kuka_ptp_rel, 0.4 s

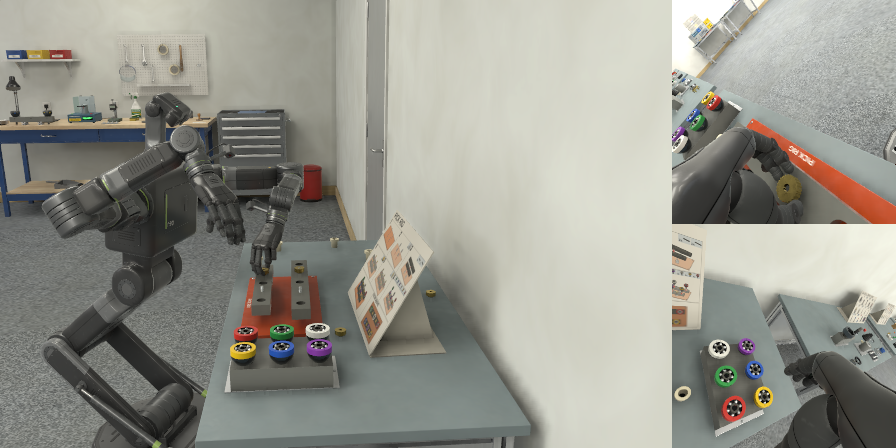R joints 132 71 -94 101 -104 97 -128, 473 -430 322, 0 0 -100, 88 -47 0, 96, tips 15 -12 123, 21 106 124, 4 106 125, -13 107 122, -28 104 102. L joints 96 27 -92 105 103 -53 -23, 396 -40 95, 0 0 -100, 11 99 0, 29, tips 16 -24 124, 23 -68 125, 6 -67 125, -10 -42 56, -22 -42 51. Torso joints 225. Base. Camera 1094 -1652 706, -27 93 -26, 96 28 -1

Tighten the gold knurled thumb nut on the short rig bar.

R: PTP_REL {A1 0.26, A2 -0.18, A3 0.15, A4 -0.22, A5 0.10, A6 0.26, A7 -0.12}
L: PTP_REL {A1 3.53, A2 0.19, A3 -3.15, A4 11.28, A5 -30.59, A6 -2.27, A7 55.30}
L: GRIP(32.0)
L: SET_thumb({thumb_x -1.3, thumb_y -0.1, thumb_z -0.2})
L: SET_index({index_x 0.0, index_y -2.0, index_z 1.0})
L: SET_middle({middle_x 0.0, middle_y -1.9, middle_z 0.0})
L: SET_ring({ring_x 0.2, ring_y 0.8, ring_z 6.5})
L: SET_little({little_x 0.2, little_y 1.4, little_z 4.5})
SET_torso({t1 -2.0})
